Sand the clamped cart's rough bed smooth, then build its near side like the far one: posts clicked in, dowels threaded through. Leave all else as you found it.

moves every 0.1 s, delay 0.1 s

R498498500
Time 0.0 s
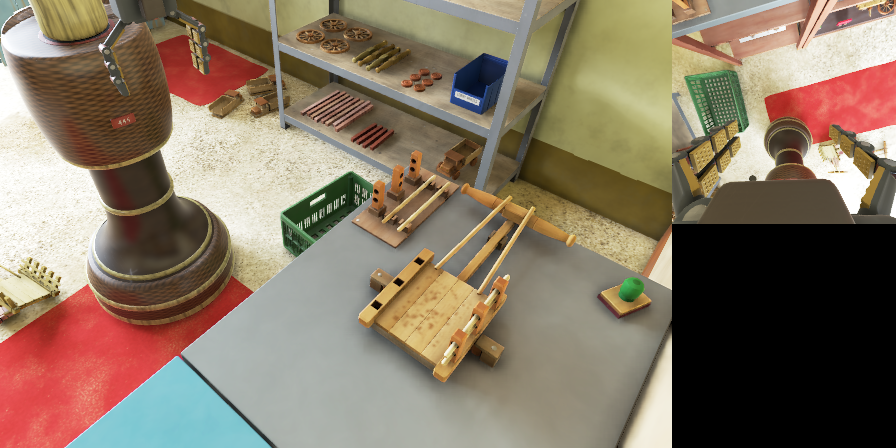C545 R424606447499600500420500440132e367482517

B501500500
B503501500
R499499500 B506501500
B509502500
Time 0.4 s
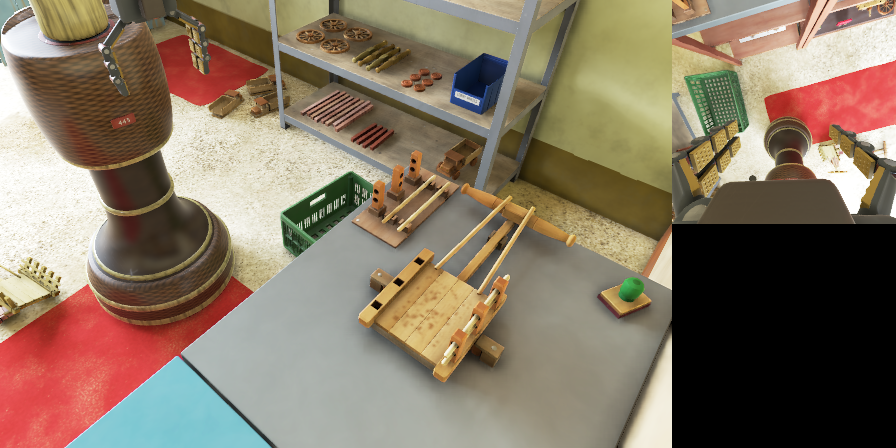C545 R424606447499600500420500440132e368482517

B512503500
B515504500
B519504500
B522505500
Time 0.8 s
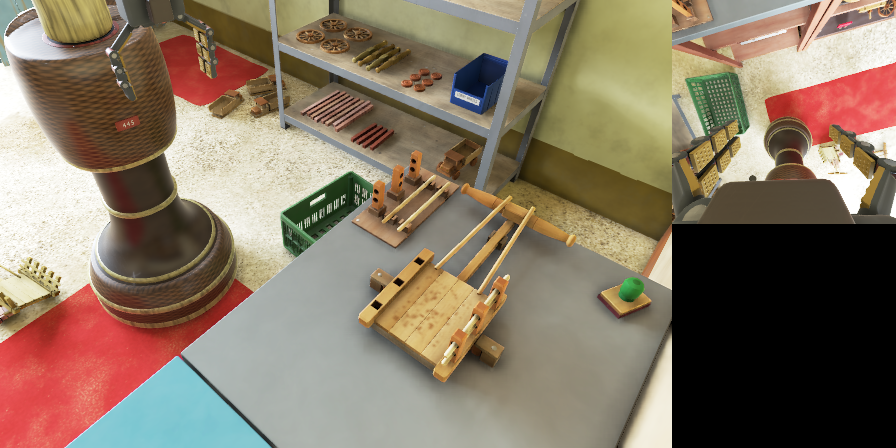C545 R429606443499600500420500439132e371482513

B524506500
B526506500
B529507500
B532507500
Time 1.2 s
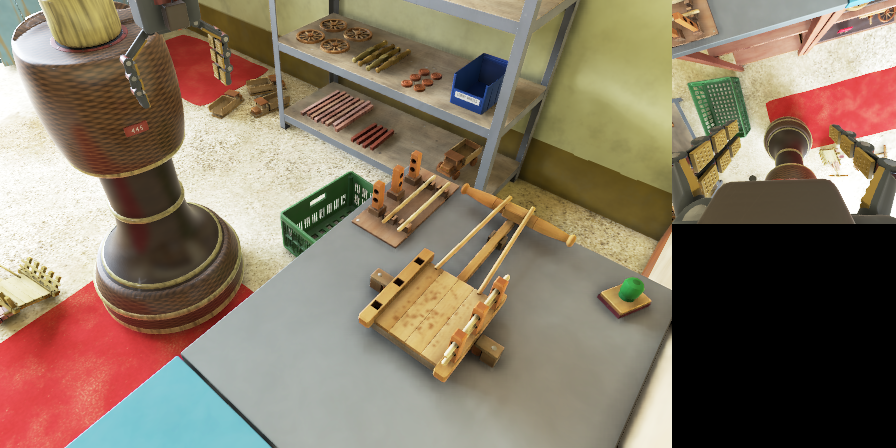C545 R436606437499600500420500439132e379482507

B534508500
B536508500
B538509500
B540509500
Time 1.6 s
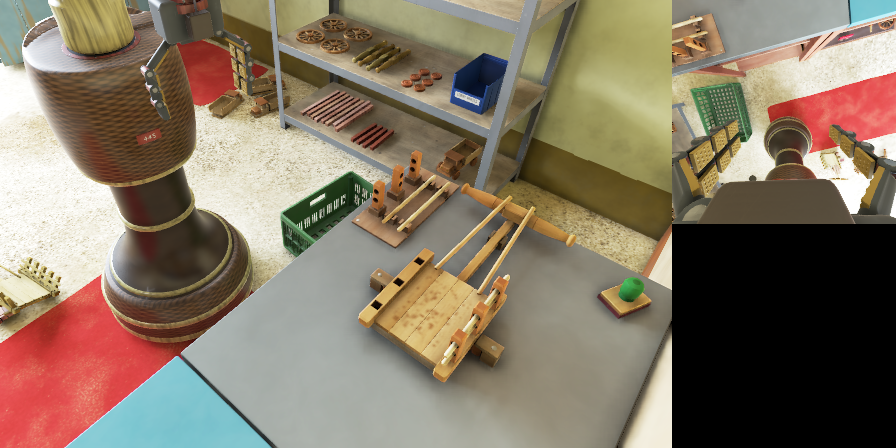C545 R447606428499600500420500440132e389482499

B542510500
B543510500
B544510500
B545510500
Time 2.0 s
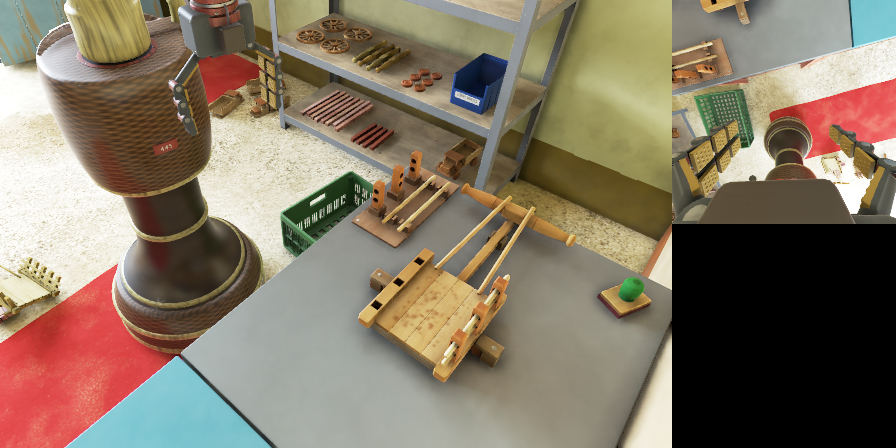C545 R461606417499600500420500439132e402482488

B546511500
B546511500
B546511500
B546511500
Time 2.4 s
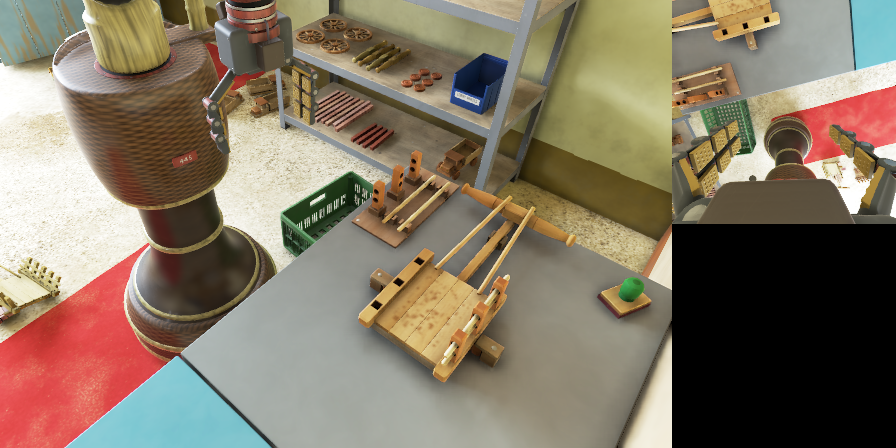C545 R475606405499600500420500440132e417482476

B547511500
B546511500
B546510501
B544510500
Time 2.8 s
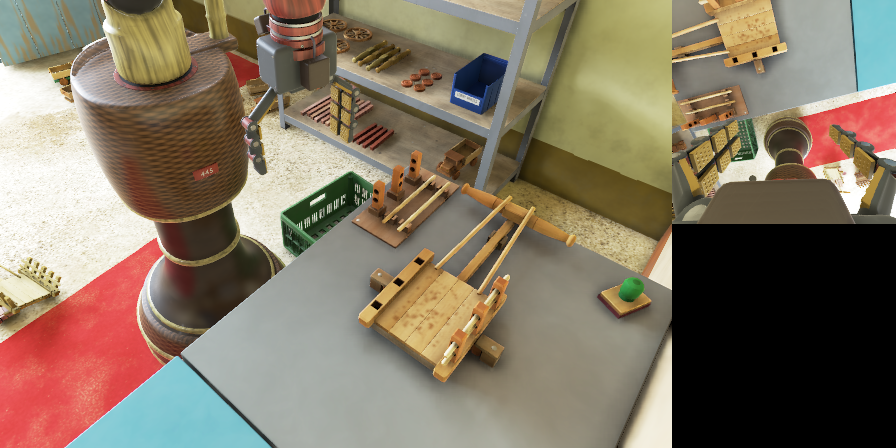C545 R490606393499600500420500439132e432482464

B544510500
B542510500
B541510500
B539509500
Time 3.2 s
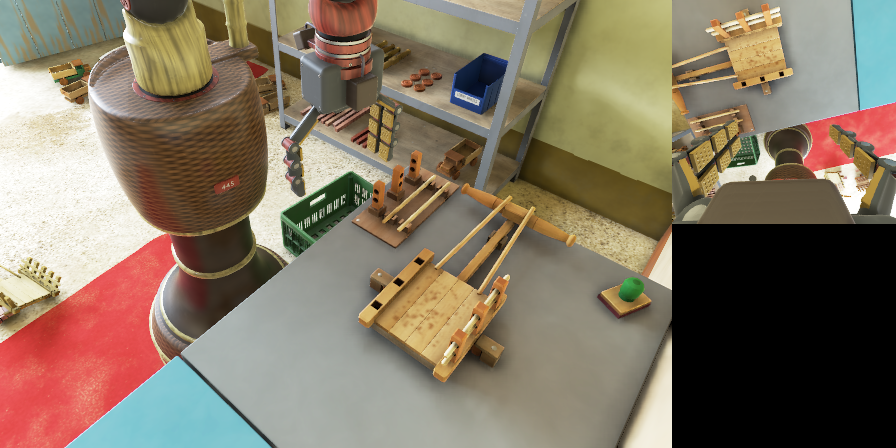C545 R504606381499600500420500439132e446482452

B538509500
B536508500
B533508500
B531507500
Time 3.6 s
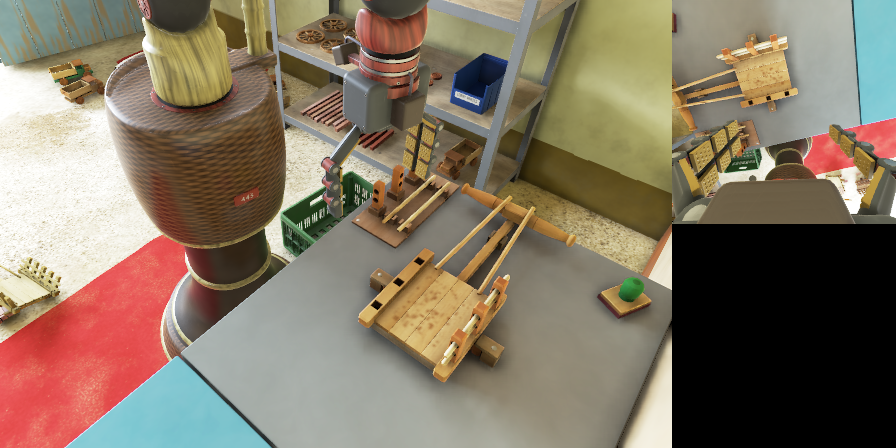C545 R516606372499600500420500439132e458482443

B528507500
B526506500
B523505500
B521504500
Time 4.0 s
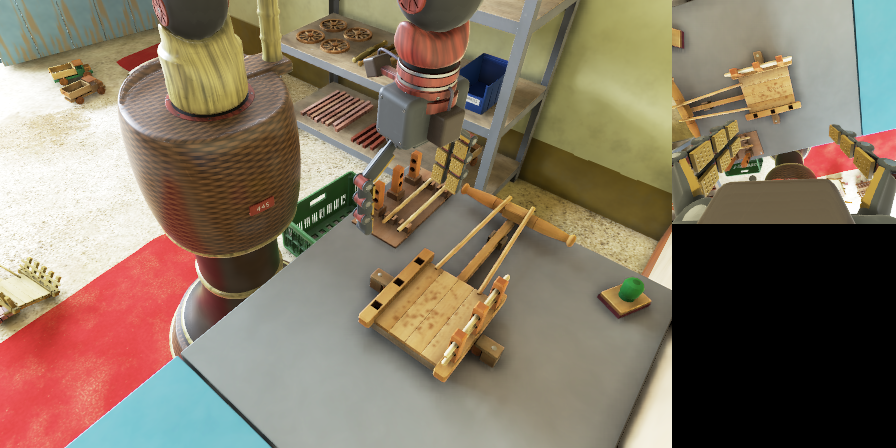C545 R525606364499600500420500439132e467482435

B518504500
B515504500
B511503500
B508502500
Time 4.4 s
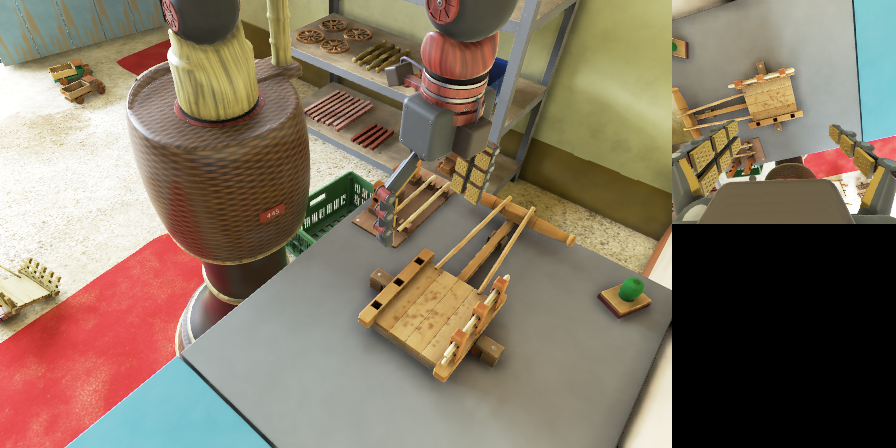C545 R530606360499600500420500439132e473482430

R498498501 B505501500
hold
hold
hold
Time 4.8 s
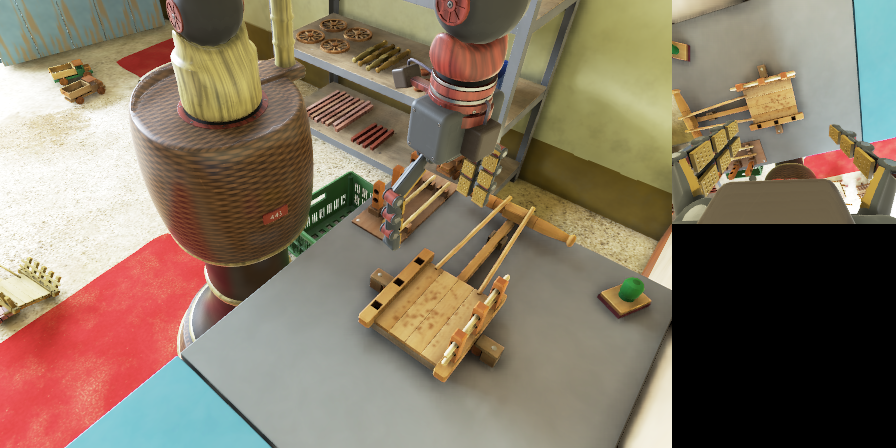C545 R531606359499600500420500439132e475482429

R505501501500500500460
R513504502500501500460
R526509504500502500460
R537512506500503500500
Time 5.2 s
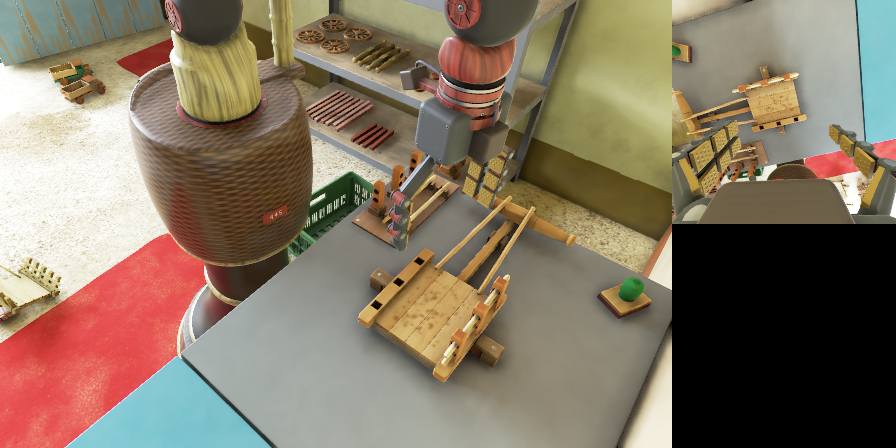C545 R535608359499600500420499440132e476483428

R547516509500503499500
R551517510500503499500
R552518510500503499460
R552517509500503499460
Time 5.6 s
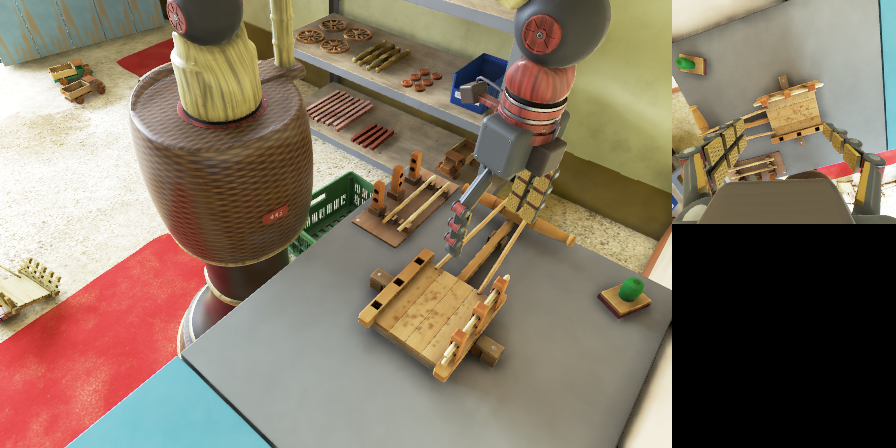C545 R554615362498600501417499444114e488489424

R551517509500503498460
R551517509500503498464
R552517510499504498500
R553518510499504499500
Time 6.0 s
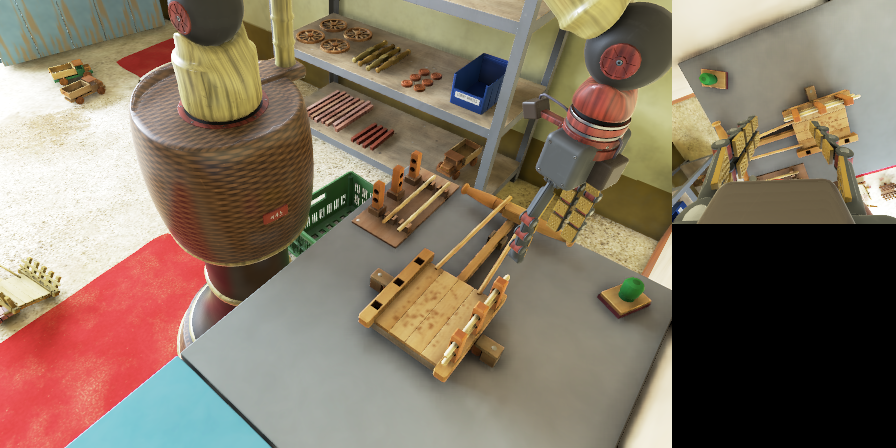C545 R576622366499600501415499447077e502498421

R553517509500503499500
R552518509500503499500
R552518508500503498500
R552518509500504498500
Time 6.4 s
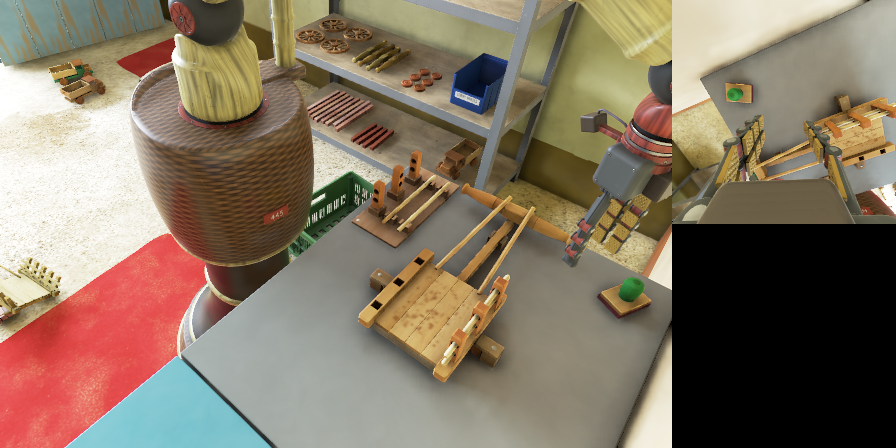C545 R597630370498600500412499452064e516511420

R551519509500504498500
R550521509500503499500
R545524508500503499500
R537525506499503498500
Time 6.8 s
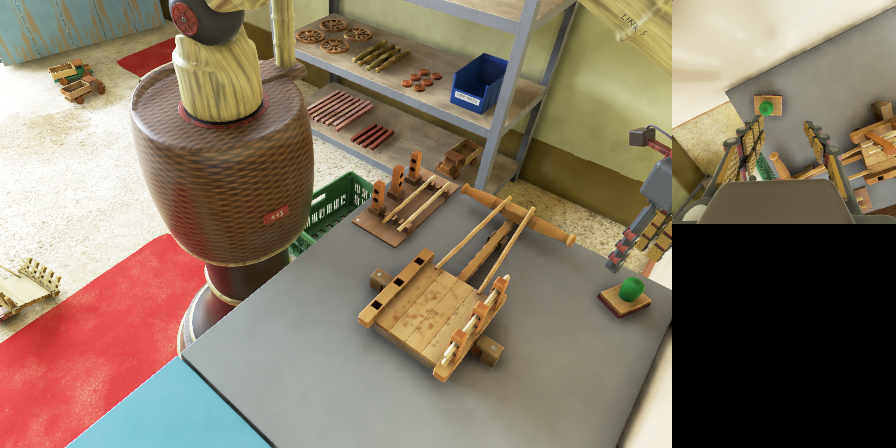C545 R619639373499600501410499456064e530529420

R521522504
R507515502
R498506500
hold
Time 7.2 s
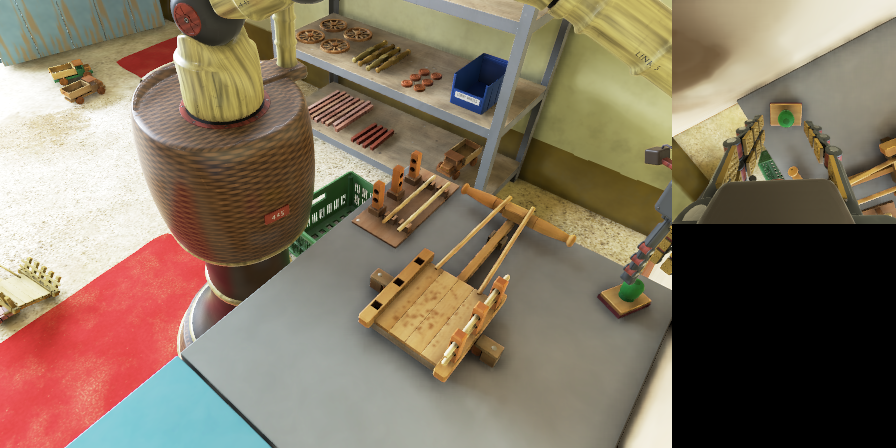C545 R627648374500600500409500458064e537542420

hold
R499499500
R499499500
R498500500500501500500
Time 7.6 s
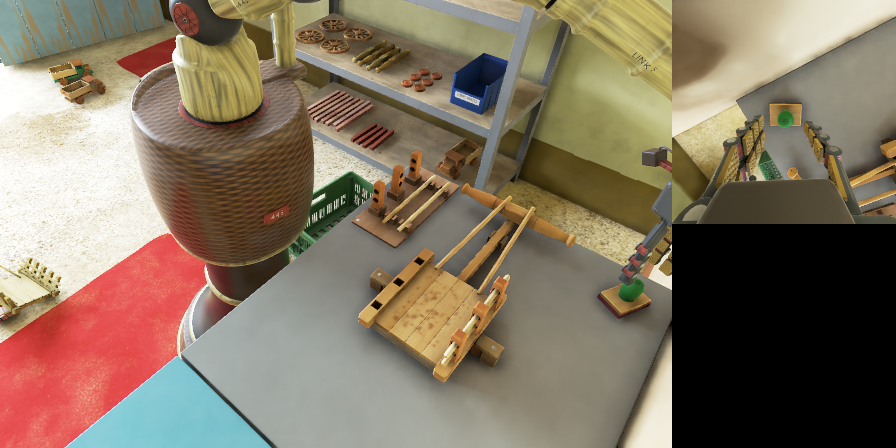C545 R627648374500600500409500458064e537543420

R498503500500502500500
R497510499500503500500
R497516499500504500500
R497521499500504500478
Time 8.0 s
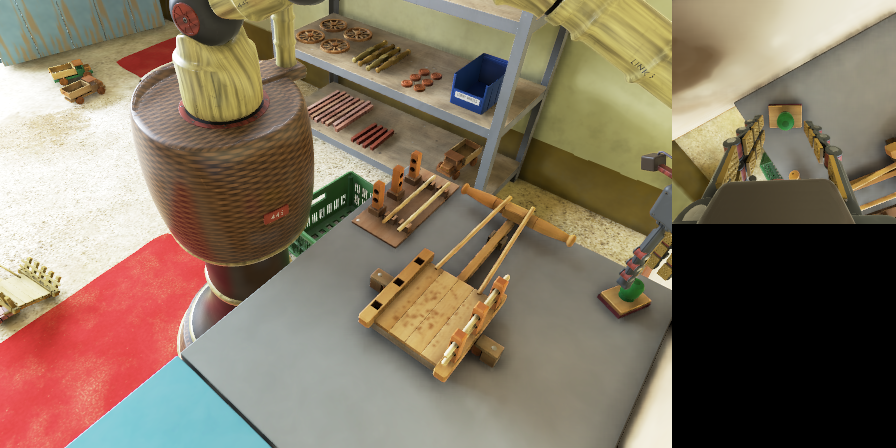C545 R627651374500600500408500461064e538544420

R498522500
R498518501
R498512501
R498506501
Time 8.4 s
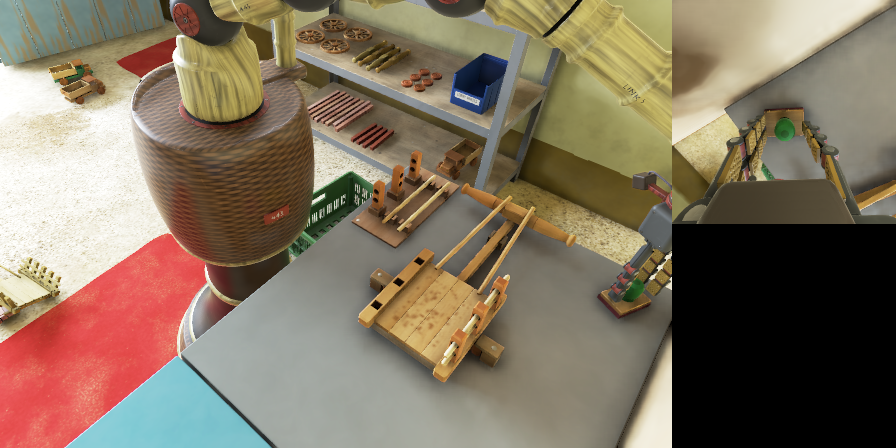C545 R627660374500600500407500464055e539549419

hold
R498498500
R498498500500500500460
R498498500500500500460
R498498501500500500460
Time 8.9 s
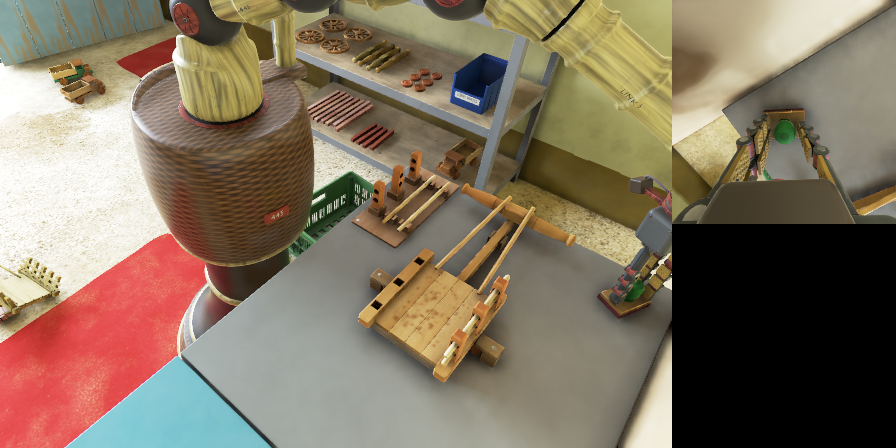C545 R626662374500600500407500463042e539551419

hold
R498498501500500500461
hold
hold
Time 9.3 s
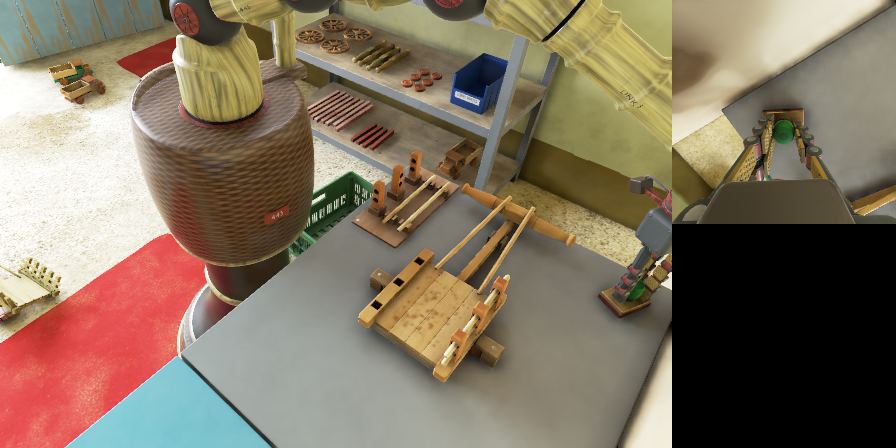C545 R626662374500600500407499463029e539551419

hold
hold
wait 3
R497496500
hold
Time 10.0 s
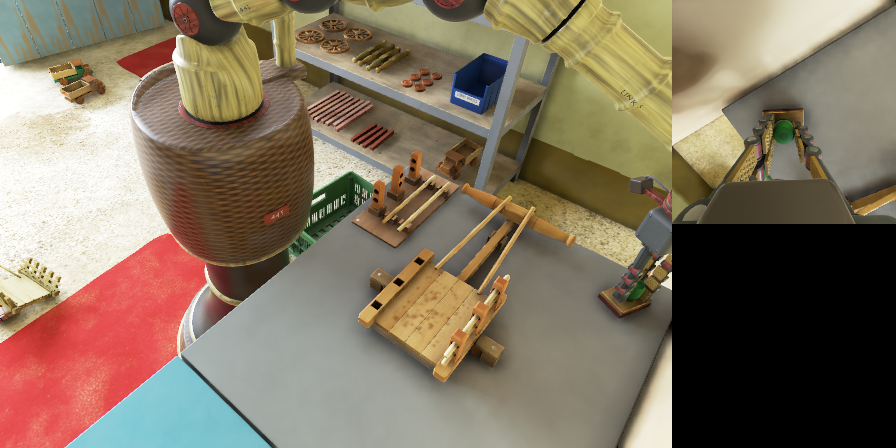C545 R626662374500600500407500463028e539551419

hold
R497497501
hold
hold
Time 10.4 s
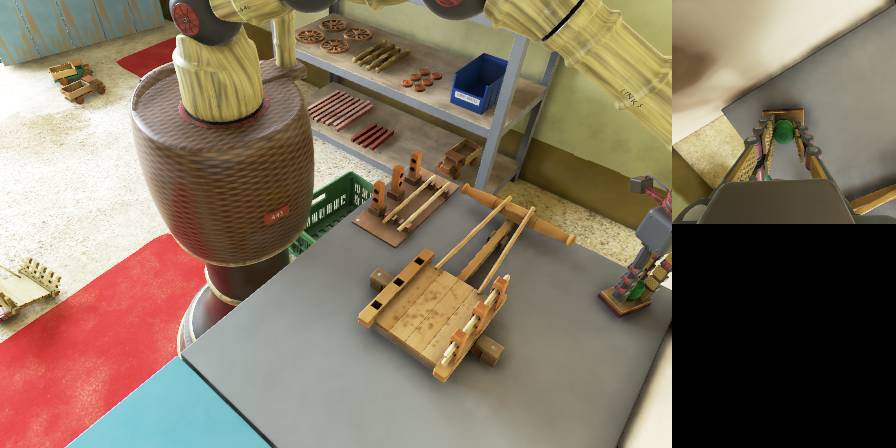C545 R626661374499600500407499463028e539550419

R498491501
R498483501500499500500
R497467500500498499500
R494456500500496500500
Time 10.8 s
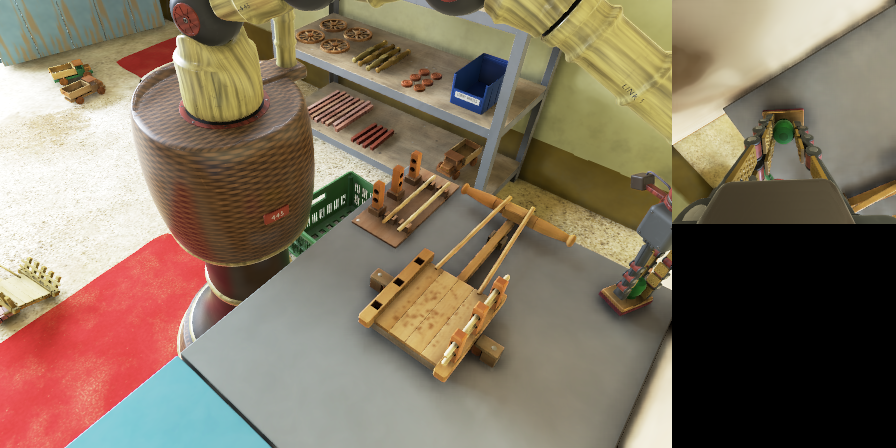C545 R626659374500600500407500463028e539548419

R488446499500495500500
R480445498501494500500
R470450496501494500500
R460458495500494501500
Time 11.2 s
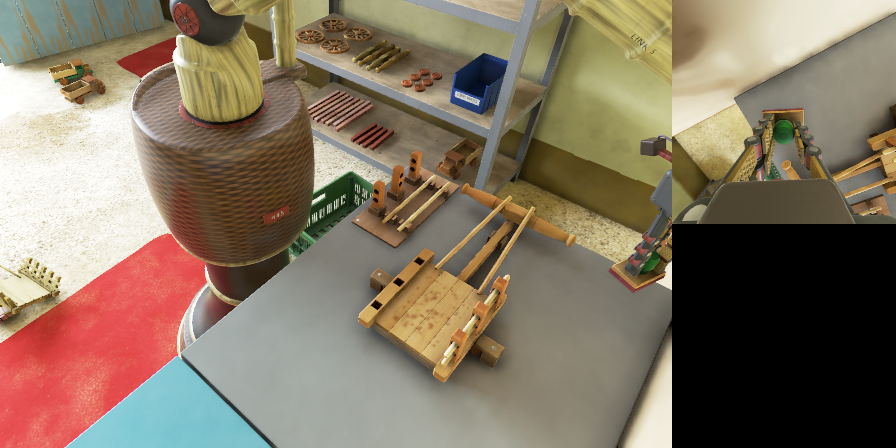C545 R622640373500600500410500457028e533534420

R450473494500494501500
R444484493500494501500
R441493493501494501500
R441496492500493501500
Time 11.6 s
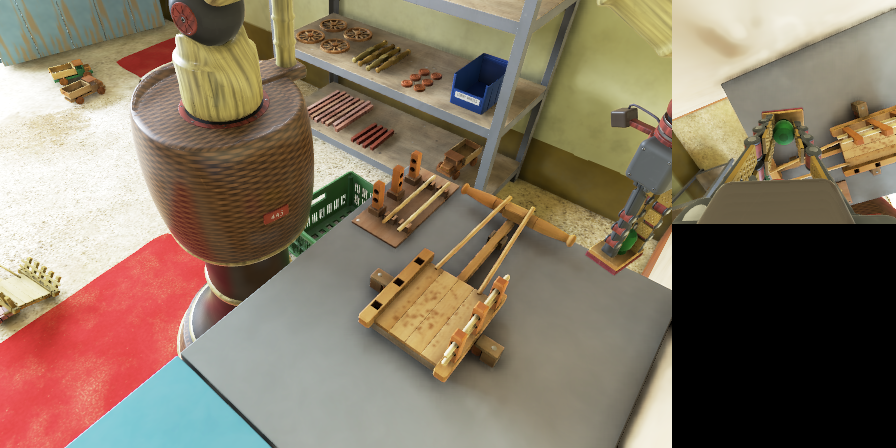C545 R604628371501600500414500450028e520515421

R441498492500493501500
R440499493500494501500
R440498493500494501500
R440498493500494500500
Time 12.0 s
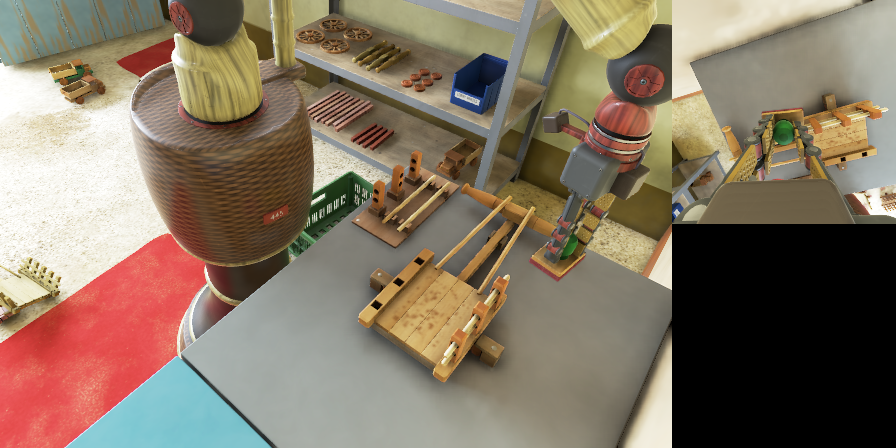C545 R581628368500600500419500442028e507503421

R441498492500494500500
R441499492500494501500
R441500492500494501500
R442503493500494501500
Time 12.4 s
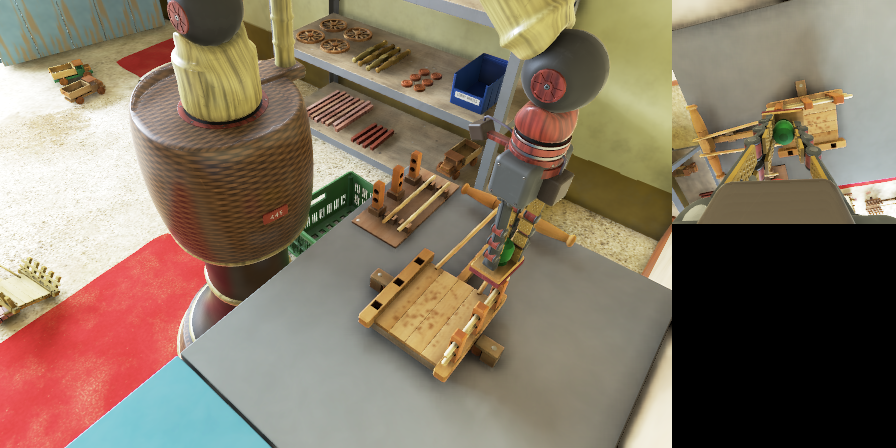C545 R557628365501600500424501435028e494495422

R445512493500494501500
R449522494500494501500
R462534495500494501500e498509482
R476538497499495501500
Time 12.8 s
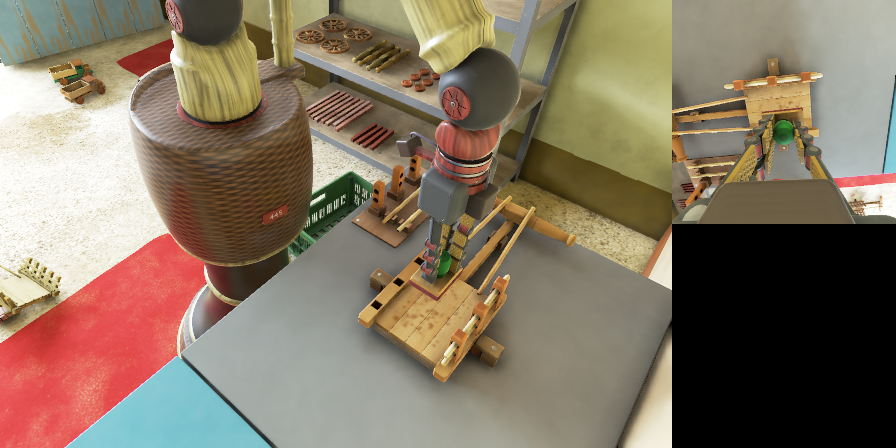C545 R535633362501600501430501429028e484492420

R489533499499496501500
R496522500
R499508501
hold
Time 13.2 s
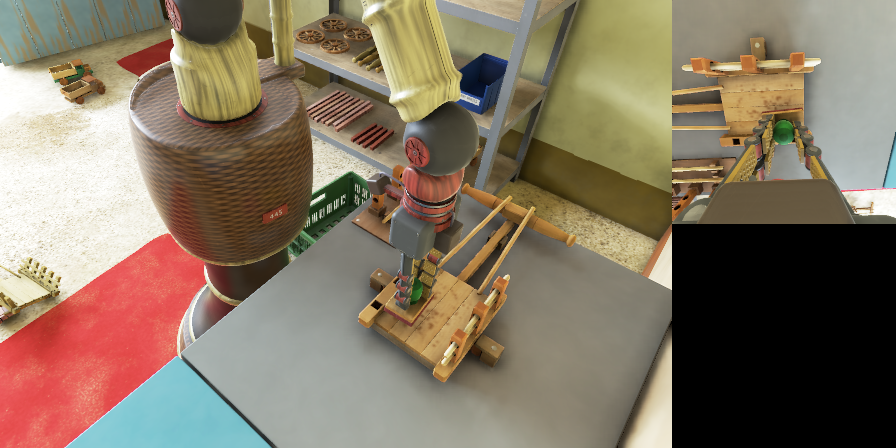C545 R529647361499600500434500425028e486497414

hold
hold
hold
hold
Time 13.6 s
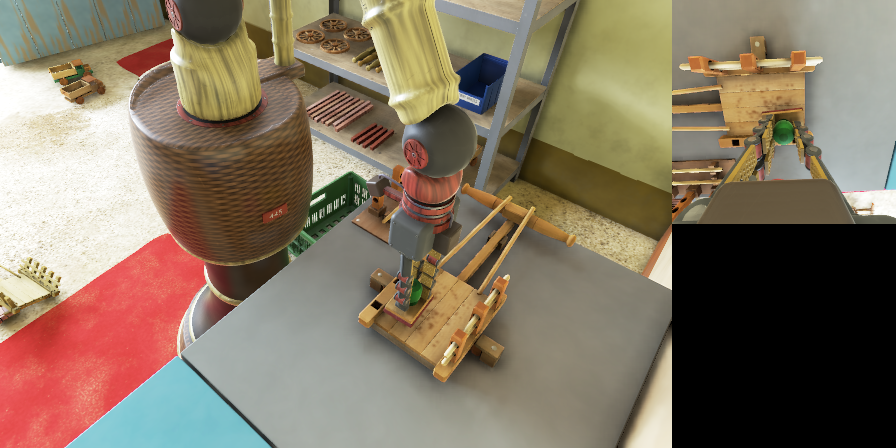C545 R529647361500600500434500425028e487497414

hold
R499499500
hold
hold
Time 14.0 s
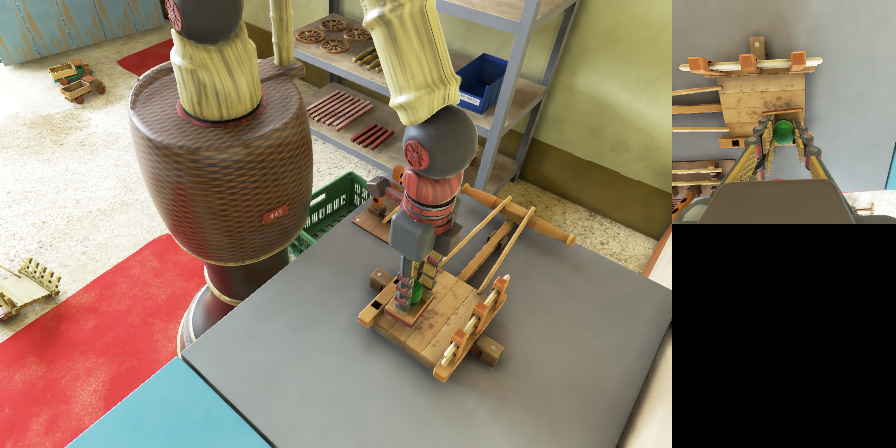C545 R529647361500600500434500425028e487497414

R499498500
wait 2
R499501500500502499500
R498504499500503499500
R498508498500504500500
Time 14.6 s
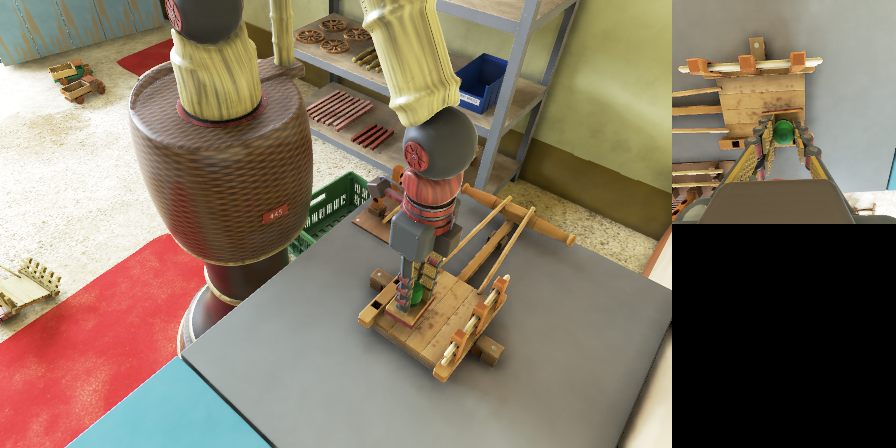C545 R530648361500600500432500426028e487497414

R498509498500505500500
R499509499
R498507500
R498505500
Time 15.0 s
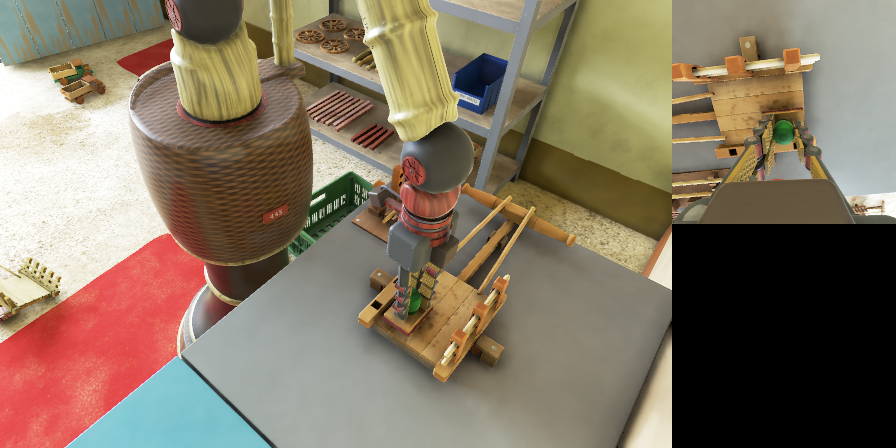C545 R529652360500600500429500430028e488500412

R498504501
hold
hold
R499499500
